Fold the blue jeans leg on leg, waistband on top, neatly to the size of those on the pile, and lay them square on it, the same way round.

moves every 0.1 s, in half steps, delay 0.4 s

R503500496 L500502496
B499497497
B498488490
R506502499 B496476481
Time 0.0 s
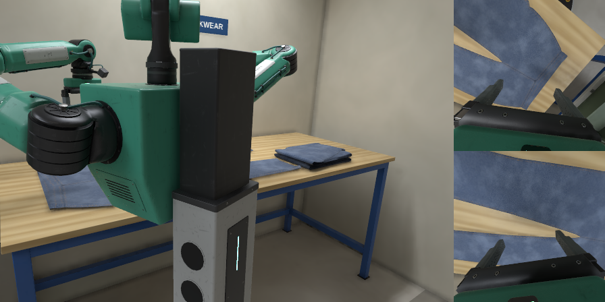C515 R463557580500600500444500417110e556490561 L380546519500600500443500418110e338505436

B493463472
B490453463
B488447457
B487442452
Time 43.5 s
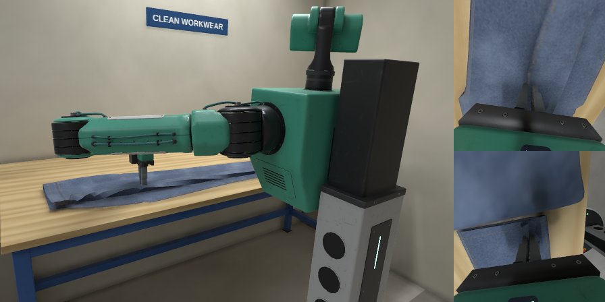C515 R578609607503600495556495418003e667552589 L426609528503600496557495418008e408544439

R501500497 L501498497500500500490
R501498497501500502500 L503494496
R501494497503500501500 L502488495503500501500
R501492497503500501500 L503482494504500503500
R501488497504498503500 L506476490504500503500
R503486496506498503500 L509470486506500503500
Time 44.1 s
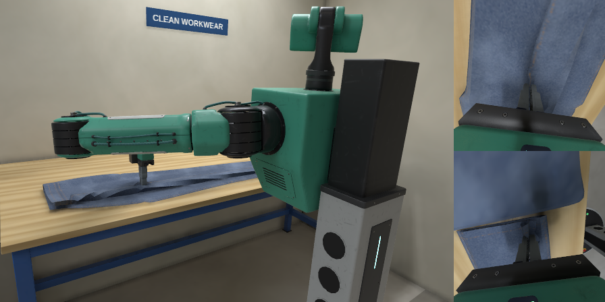C515 R578609607503600495557495418003e667552589 L426608528503600496557495418003e408544439

R504486495507500505500 L513470482507500505500
R505488493507500505500 L516472478507500505500
R505492493508500507500 L518474475509500504500
R505494493510500506500 L519478472510500506500
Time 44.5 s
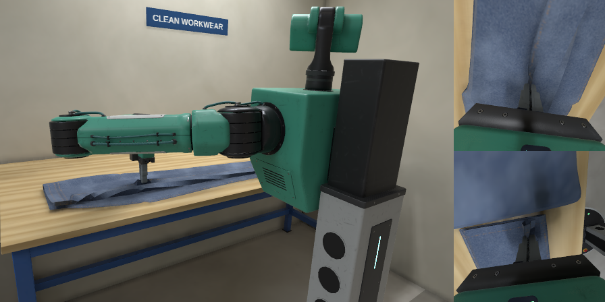C515 R578607607501600497557497418003e668551589 L427605527502600497557497418002e408543437

R507494492510500506500 L520482469510500506500
R507494492508500507500 L519486472507500505500
R505496493507500505500 L517490476506500503500
R504498495 L513494482504500503500
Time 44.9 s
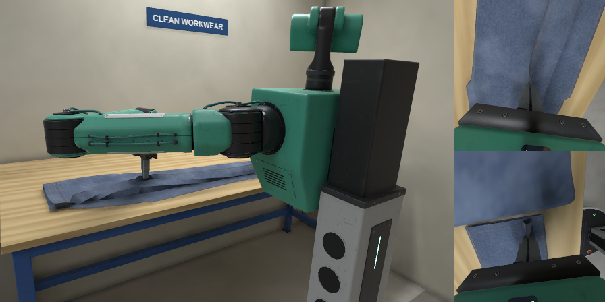C515 R579605606497600503557504418003e671549587 L430599522498600504557504418002e408541430

R503498496504500503500 L511496486504500503500
L506498490
L503498494
hold
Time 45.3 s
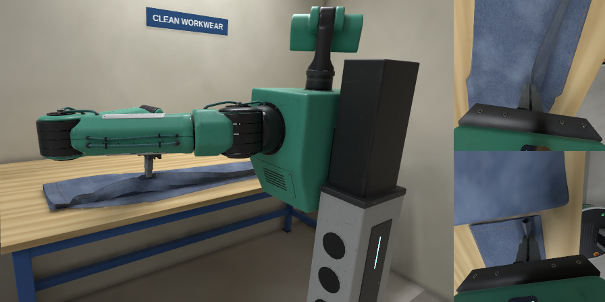C515 R580604604493599510557512419003e675548584 L434596516494599510557512418002e409540422

hold
hold
hold
hold
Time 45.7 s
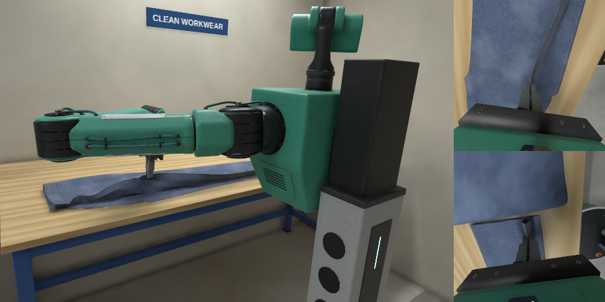C515 R580604604492599511557514419003e676547583 L435596514492599511556514419002e409540420

hold
R504498498503500501500 L503498496503500501500
R503498496 L505500493504500503500
R504498495504500503500 L509500486504500503500
R504500495506500503500 L511500483505500504500
R504500495507500505500 L516502478507500505500
R505500493510500506500 L518504475510498506500
R507500492514500509500 L521508471513498507500
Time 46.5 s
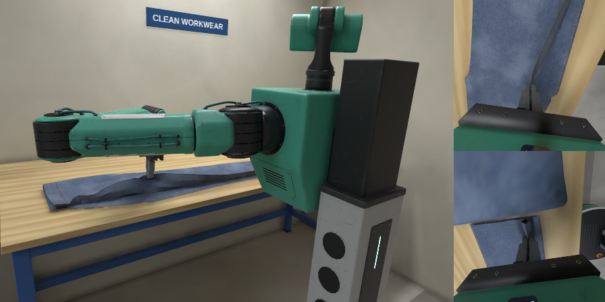C515 R580604604492599512557515419003e677547583 L435596514492599513556515419002e410540419

R507502492514500509500 L522512468514500509500
R509502491512500510500 L521516471512500510500
R506504490512500510500 L520520474512500510500
R507506492511500508500 L518522477511500508500
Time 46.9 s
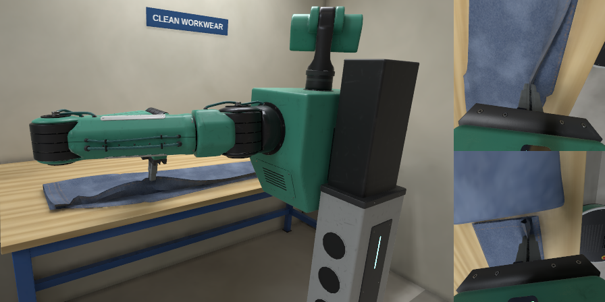C515 R581604603488598518556521420003e679546580 L438596510488598518556521420002e411540413

R505504493510500506500 L516524478510500506500
R505502493507500505500 L512522485507502505500
R503504494505500504500 L508518489506500503500
R503502496504500503500 L505512493504500503500
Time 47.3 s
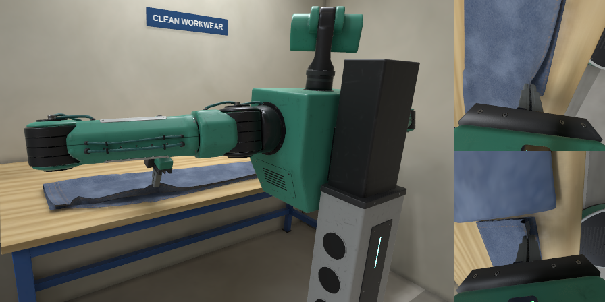C515 R582605601481594527554533423003e684543576 L443600504481595527554533423002e413541405

R504500498503500501500 L504508495503500501500
R504500498 L503504496
hold
hold
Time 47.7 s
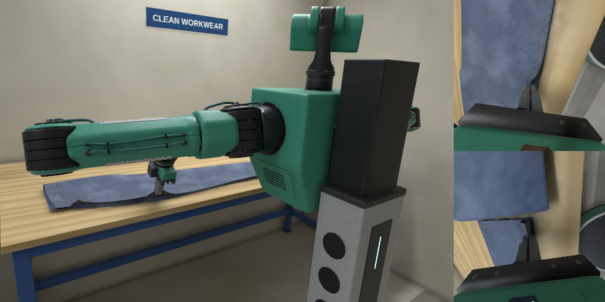C515 R583607600477592532553539425003e687542573 L445605500477592532553539425002e415542401

hold
hold
R502498499500500500519 L501498497501500502520
hold
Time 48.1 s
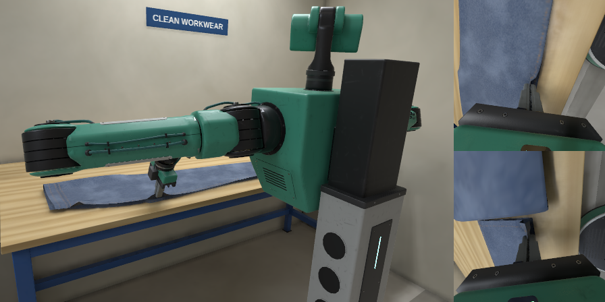C515 R583607600477591533553540425003e687542573 L445607500477591533553540425002e415543400

L502498499500500500500
hold
hold
R501500497 L503500496497500499500
R502500495496500497500 L503500494496500497500
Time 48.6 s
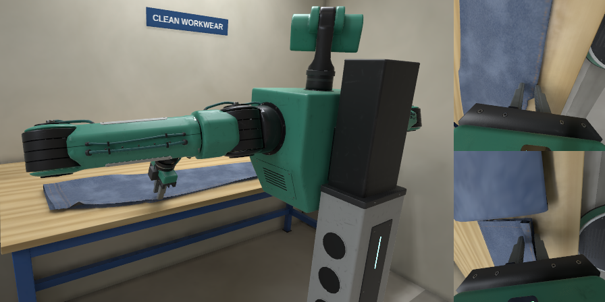C515 R583607600477592533553540425022e687542573 L445606500476591534552541425022e415543400

R503500494494500497500 L503498494496500497500
R505500493494500497500 L504498491494500497500
R506500490493500495500 L506498490492500493500
R508500489489500492500 L508500489489500492500
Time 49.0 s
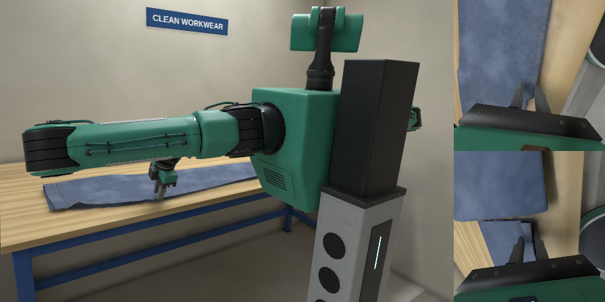C515 R584607600477592533553540425022e687542573 L446607500477592532553539425022e415543400

R511502486488502490500 L509500486486500491500e494492510
R513502482486500489500 L513500482486502489500
R515500477483500489500 L516496478483500489500
R517498476482500487500 L515494477482500487500
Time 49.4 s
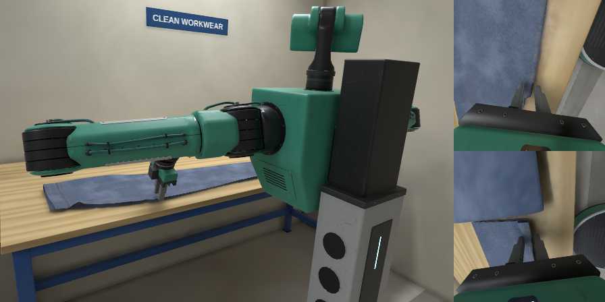C515 R585607598481594527554533423022e686542573 L447606498481594527554533423022e415542401

R517496476482500487500 L514492479482500487500
R513490482485500488500 L511484486483500489500
R506480490489500492500 L506474495487500493500
R500468496493500495500 L503466501493500495500
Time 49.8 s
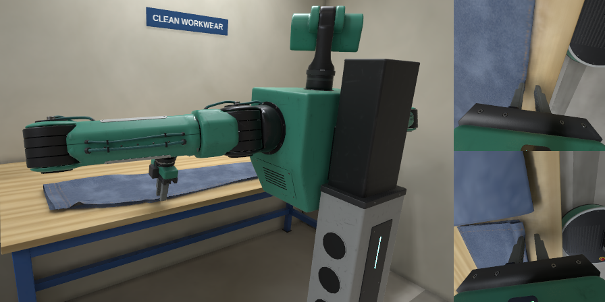C515 R587608594489598516556520419022e685543575 L449606494489598516556520419022e414541403

R496456497494500497500 L500460504495500496500
R496450500495500496500 L499456507495500496500
R495450503495500496500 L497458508495500498500
R495456503496500497500 L497462508496500497500
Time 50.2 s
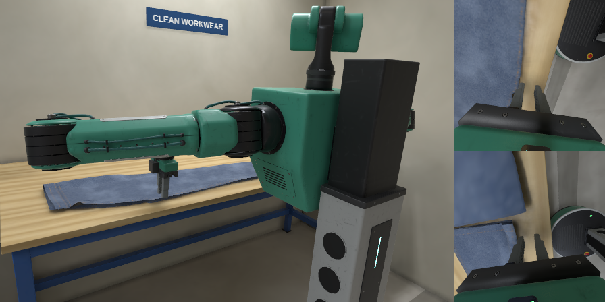C515 R589605591496600506557507418022e683543577 L451602492496600505557507418022e413541405

R494462501 L497468508
R494470501499500498500 L498474505497500499500
R496476502 L499482503
R498486501497500499500 L497488504
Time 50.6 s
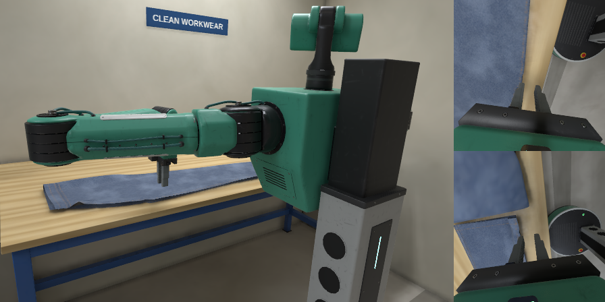C515 R588594592498600502557502418022e681543579 L451593494498600502557502418022e412539408

R500494500
hold
hold
R501498497
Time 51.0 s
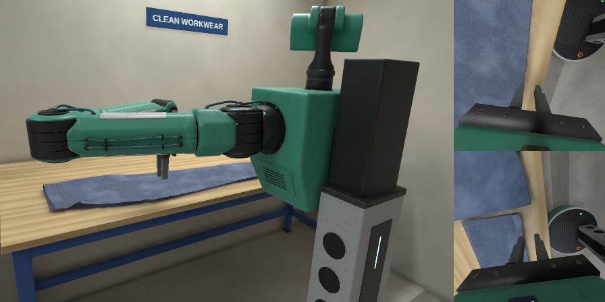C515 R587589592499600501557501418022e679543581 L450589495499600500557500418022e411538410

hold
R498498496 B500499500
B500498500
R495500496 L502498499 B500497500
R495500494 B500496500
R492498493 B500494500
R491498491 B500493500
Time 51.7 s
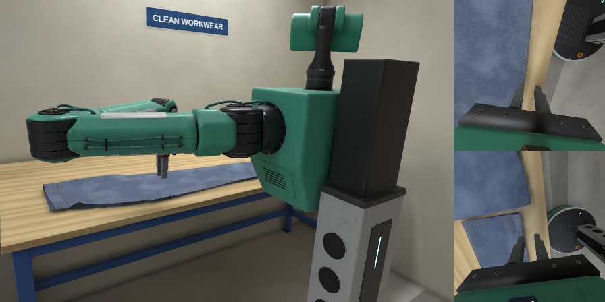C515 R586588592500600500557500418022e678543582 L450588495499600500557501418022e411537411

R490498489 B500493500
R488498490 B500492500
R486498489e484502513 B500491500
R485500488e481498515 B500490501
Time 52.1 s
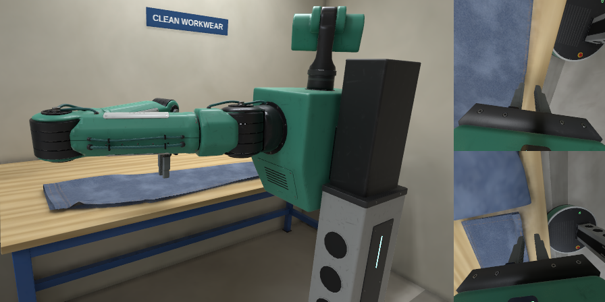C515 R586588592500600500557500418022e678544584 L451588496499600500557501418022e413537412

R484500486e481504515 B500489501
R483498484 B499488500
R481498485 B499487500
R480498483 B500487500
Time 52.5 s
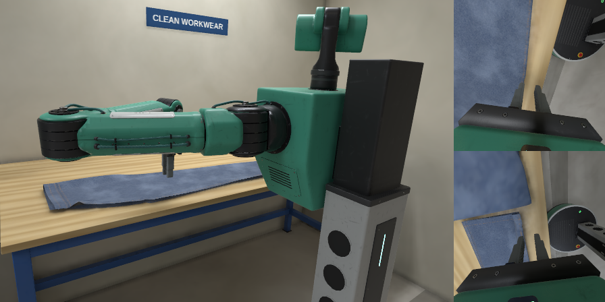C515 R586588592500600500557500418022e678545588 L454588498499600500557501418022e416537414

R478498484 B500486500
R477500482 B500486500
R477500482 B500485501
R476498481 B500484500
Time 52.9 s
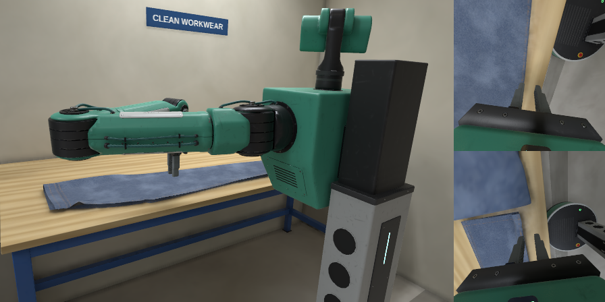C515 R586588592500600500557500418022e678546594 L459588501499600500557501418022e420537416

R476498481 B500484500
R476498481 B500484500
R474498480 B500483501
R474498480 B500483501
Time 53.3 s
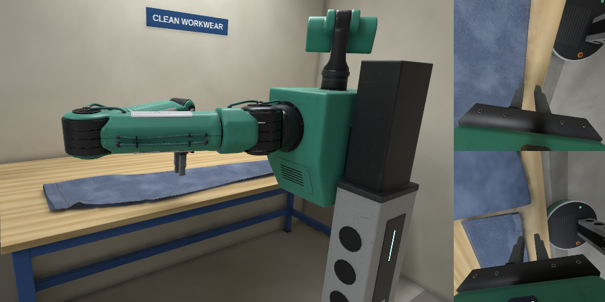C515 R586588592500600500557500418022e677548601 L464588504499600500557501418022e425538420

R474500480 B499483500
R474500480 B499483500
R474498480 B500483500
R474498480 B500483500
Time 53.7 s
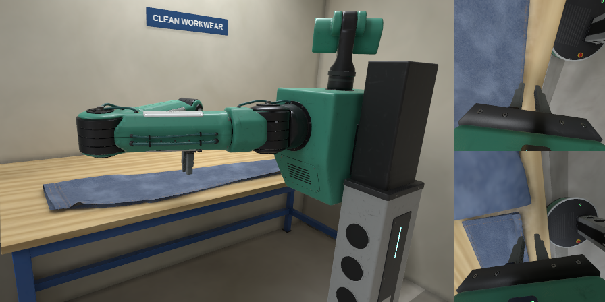C515 R586588592500600500557500418022e676550609 L470588508499600500557501418022e431538424

R474498480 B500483500
R476498479 B500483501
R476498481 B500484501
R475500482 B500484500
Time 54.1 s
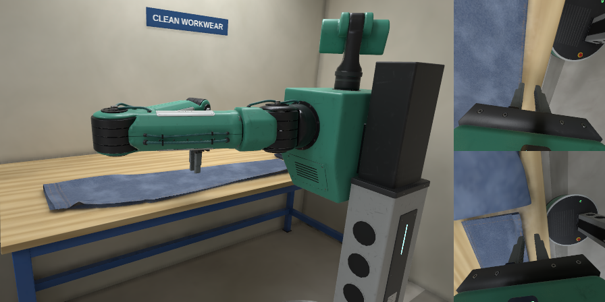C515 R586588592500600500557500418022e674552617 L476588512499600500557501418022e438537428

R475498482 B500484500
R477498482 B499484500
R479498482 B499485500
R479498482e465498507 B500486501
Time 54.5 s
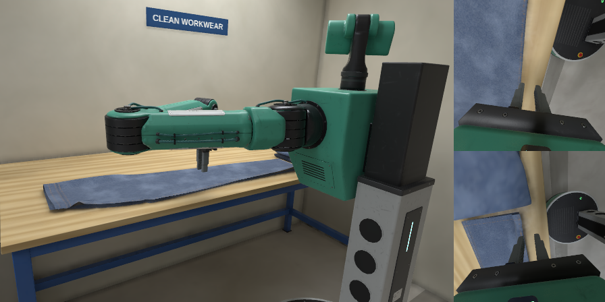C515 R586588592500600500557500418022e671554624 L482588516499600500557501418022e444537432

R478500484 B500487501
R479500486 B500487500
R483498484 B500487500
R485498485 B500488500
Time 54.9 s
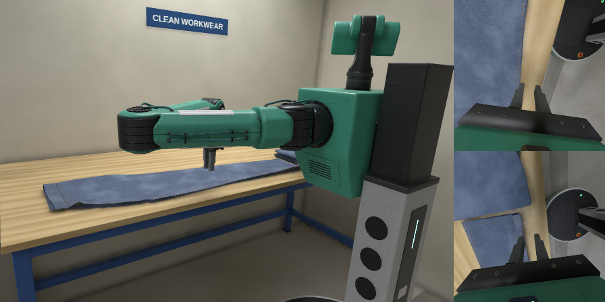C515 R587588593500600500557500418022e669555629 L488588520499600500557501418022e450538435

R486498487 B500490500
R485498488 B500491500
R486498489 B500491500
R488500490 B500492500
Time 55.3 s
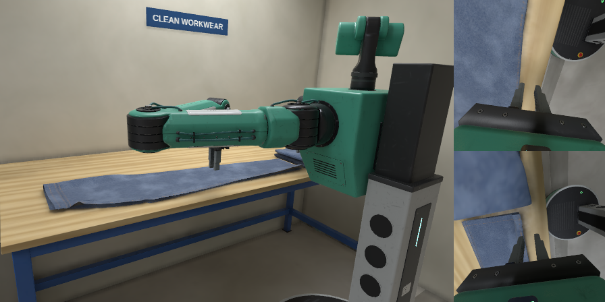C515 R586588593500600500558500418022e666555634 L492588523499600500557501418022e454537438

R493500490 B500493500
R494498492 B500494500
R495498494 B500495501
R495498494 B500496501
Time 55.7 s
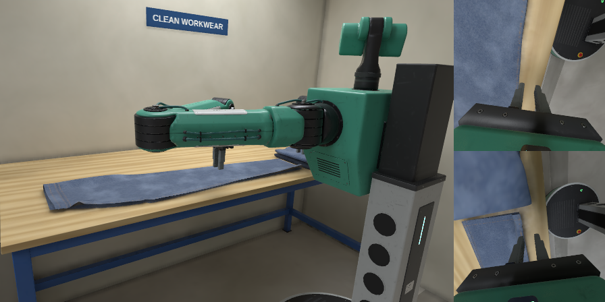C515 R586588593500600500557500418022e665556637 L496588525499600500557501418022e458537441

B500497500
R499498498
hold
hold
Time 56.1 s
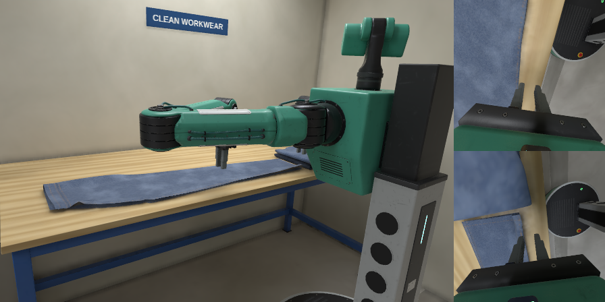C515 R587588593500600500558500418022e664556638 L498588527499600500557501418022e460537442

hold
hold
R502498499500502500523e501492502 L503496505500498500523
R502498499500504500500e505484504 L502496512500496500500
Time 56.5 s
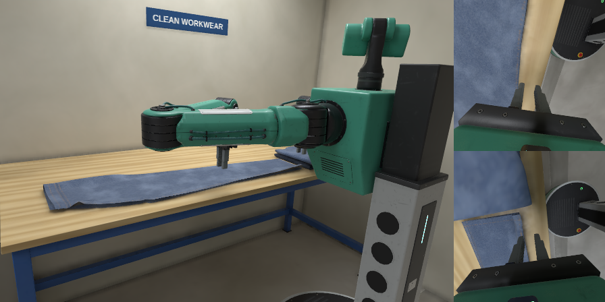C515 R587588593500600500558500418022e663556639 L499588527499600500557501418022e461537443

R503498501500506500500e507480505 L500496518500494500500
R503500501500508500500e504482503 L501494520500492500500
R501498502501508502500 L503494523500492500500
R501498502501508502500 L502494526500492500500
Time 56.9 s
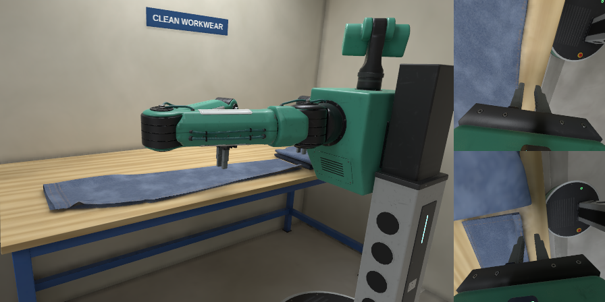C515 R586588593500600500557500418025e663555639 L499588528499600500558500419032e461537443

R502500499500510500500 L502494530498490501500
R502500499500514500500 L502492535498486501500
R501500502501516502500 L504492543500486500500
R501498502501516502500 L504492547500484500500
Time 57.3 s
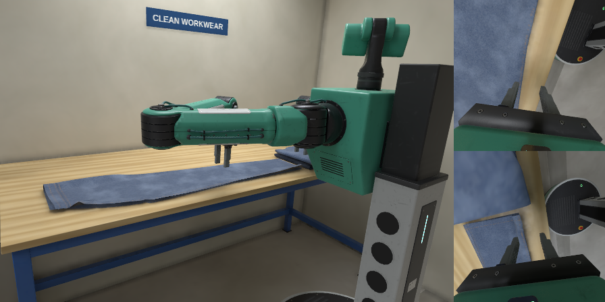C515 R586588593500600500553501415045e664552640 L498587532500600500562500422045e459537448

R501498502500518500500 L507492553500480500500
R502500504500522500500 L509492561500478500500
R500500504501524502500 L510492567498476501500
R500500504501526502500 L513492572498474501500
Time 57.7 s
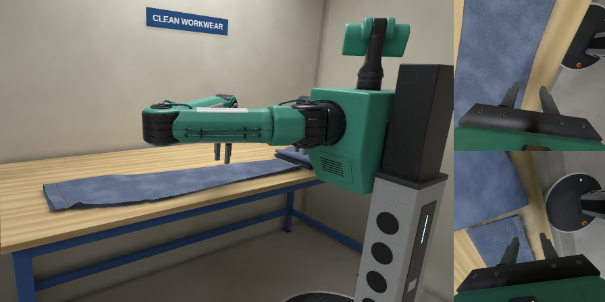C515 R586588593499600501544501410045e664552640 L499586540500600499569499428045e458538458

R500500504501528502500 L516492575500472500500e506496580
R501500506501530502500 L520494578500472500500e510492585
R501500506501532502500 L526494581500470500500
R499500507499534503500 L532494583500468500500
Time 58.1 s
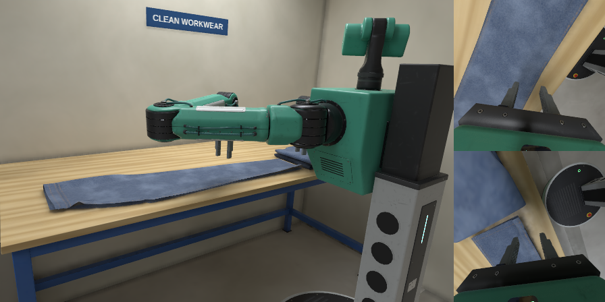C515 R586588594499600501529502404045e665552640 L500585554500600498580498440045e457538473

R499498507499534503500 L535494581501466502500
R499500507501536502500 L540498578499464503500
R499502507501536502500 L549498574500464500500
R500502509501536502500 L555498571500464500500
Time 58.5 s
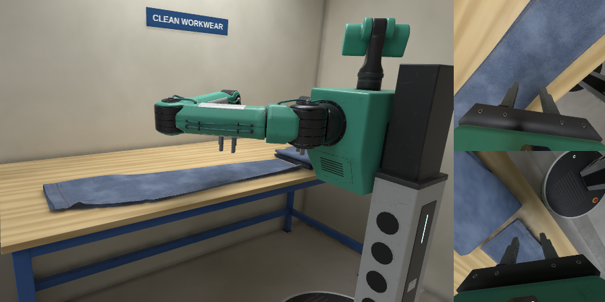C515 R586589596498600502507502400045e665553639 L504584571501600497591497459045e459537491

R500502509502534504500 L560498564500466500500
R499502507502532504500 L564500559500468500500
R499502507501532502500 L566504558498470501500
R497504508499530503500e504500498 L567508555498470501500
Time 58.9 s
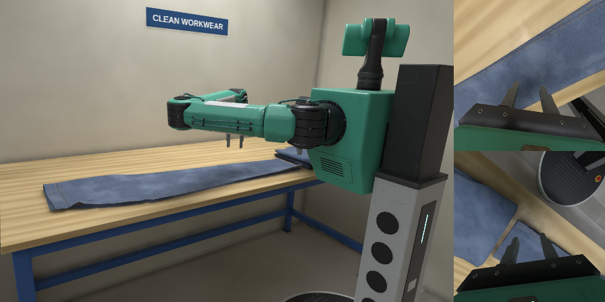C515 R585589598497600503480502402045e666554639 L513583588502600496599497485045e466537510

R497506508499528503500 L566512554498472501500
R497506508501526502500 L565514552500474500500
R497508508501524502500 L564516550500476500500
R497508508499522503500 L561518545501478502500
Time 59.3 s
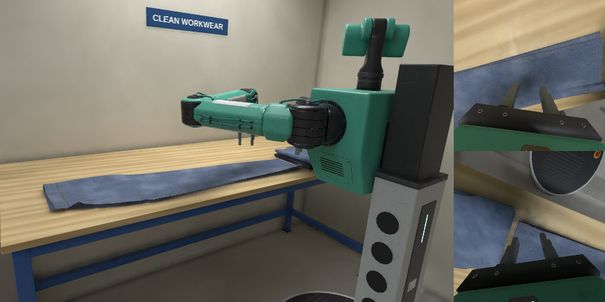C515 R585590600497600505456503410045e667555639 L527584602503600495599498510045e475537527

R499506507499520503500 L557518540501480502500
R498506505501520502500 L553516538500480500500
R497506504501518502500 L547514534500482500500
R497506504501514502500 L542512530500484500500
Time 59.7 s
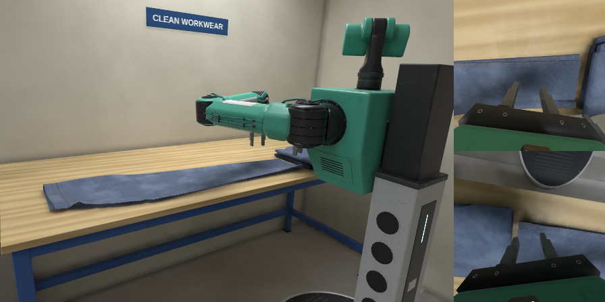C515 R584592602496600506438502421045e668555639 L541587614504600494595498530045e487538541

R499504503501512502500 L538512525500488500500
R499502503501512502500 L534510523500490500500
R499502503501510502500 L528508519500490500500
R499502503500508500500 L523506515500490500500
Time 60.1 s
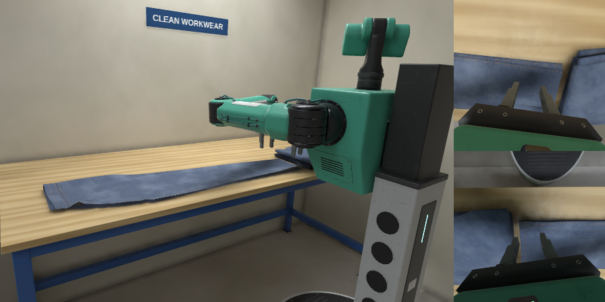C515 R584594604495600506427501431045e669557638 L553591623504600493590499544045e498540550

R498502501500508500500 L520506512500492500500
R497502499500506500500 L519506510500494500500
R500500500500504500500 L515504508501496502500
R500500500500504500500 L514502506501496502500
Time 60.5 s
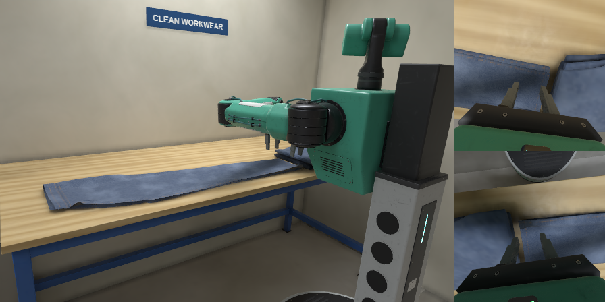C515 R584595606495600507422500438045e670558638 L561594629505600493585500552045e506541555

L508500503
hold
hold
hold
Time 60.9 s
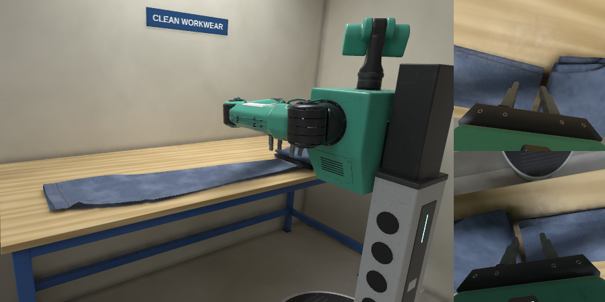C515 R584596606495600507419500442045e670558638 L565596631504600492583501556045e510542558

hold
hold
hold
hold
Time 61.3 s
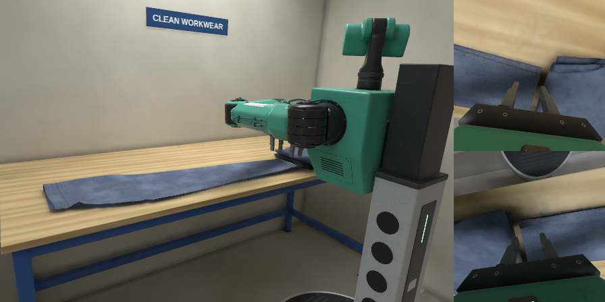C515 R584596606495600507418500443045e670558638 L566596632504600493582501557045e512542559

R499502498 L498502496
R498506496 L497506495
R498514496 L499514494
R495522496 L498522492501500497500
R494528497501502502500 L497528490
R494530497 L497532490
R495528496 L500530491
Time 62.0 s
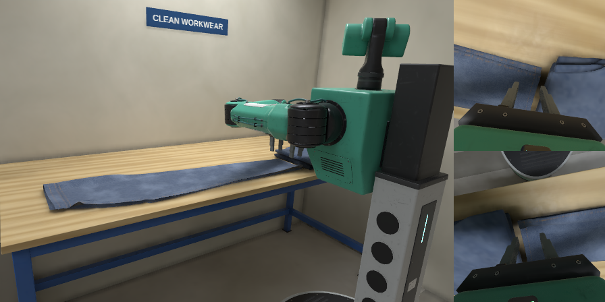C515 R584597606495600507418500443045e670559638 L566597632504600493582501557045e511542558

R496524497 L500526491
R496518497 L501518493
R498510496 L500510496
R498502496 L500502496
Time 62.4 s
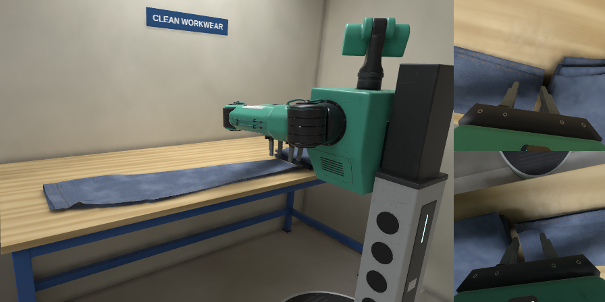C515 R583603606495600507418500443045e670562637 L565603631505600493582500557045e510546557

hold
hold
L499498498
hold
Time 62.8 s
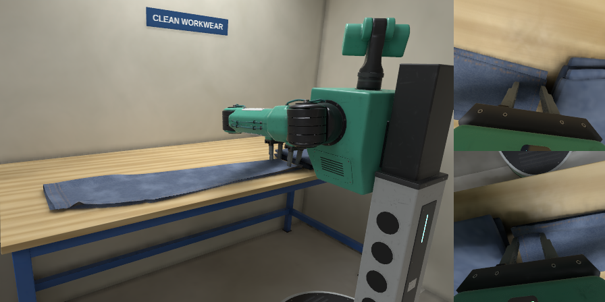C515 R582607606495600507418500443045e670564636 L566607630505600493582500557045e510548557

hold
hold
R498498496
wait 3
R501500497 L499500498
R501502497 L501504497
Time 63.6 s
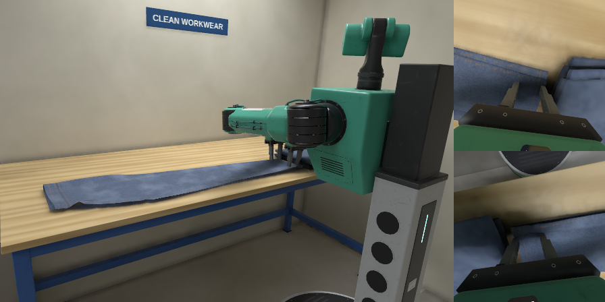C515 R582607606494600507418500443045e669564636 L566608630505600493582500557045e509548557

R499504498 L500506496
R499506498 L500506496
R499506498 L499506498
R499504498 L501506497
R499504498 L500506496
